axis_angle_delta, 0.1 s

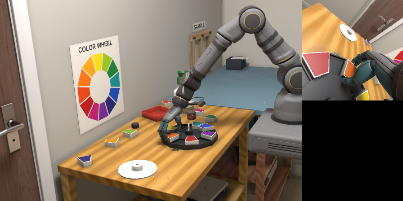R 450 225 32, 0 0 -100, 49 87 0, 46, tips 13 9 105, 18 67 105, 3 67 105. Base. Camera -123 1344 552, 48 -83 -29, -87 -49 -6

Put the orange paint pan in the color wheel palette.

position: 0.0 0.0 0.9; rotation: -0.33 0.27 -0.90 0.3; gripper: 5.0; thumb: 0.0 -0.2 0.0; index: 0.0 0.3 0.0; middle: 0.0 0.3 0.0
base: 0.0 0.0 0.0
